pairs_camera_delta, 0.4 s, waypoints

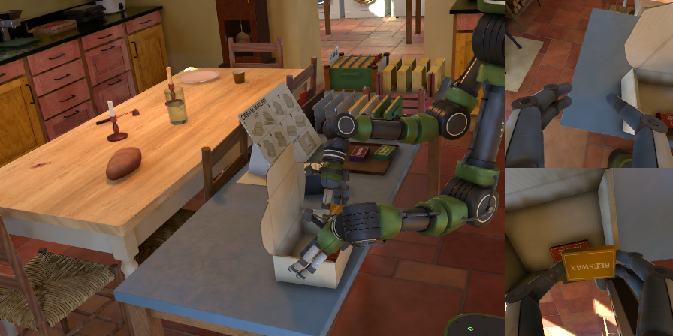R 233 119 1623, 11 90 42, 47 -42 78, 67, tips 0 -41 145, 12 43 146, -12 43 147. L 115 219 1340, -57 62 53, 32 -43 84, 50, tips 0 34 145, 12 -33 147, -12 -33 147. Base. Camera 915, -11 -91 -41

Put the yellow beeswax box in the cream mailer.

R: position x=-6 y=+74 z=-19 rotation rx=-1.6 ry=-6.6 rz=-2.9 grip=-15 thumb thumb_x=+0 thumb_y=+10 thumb_z=-1 index index_x=+0 index_y=-9 index_z=-1 middle middle_x=+0 middle_y=-10 middle_z=+0 | L: position x=+0 y=+0 z=+0 rotation rx=+0.1 ry=+0.0 rz=+0.0 grip=+1 thumb thumb_x=+0 thumb_y=+1 thumb_z=+0 index index_x=+0 index_y=+0 index_z=+0 middle middle_x=+0 middle_y=+0 middle_z=+0 | base forward=+0 left=+0 turn_left=+0.0
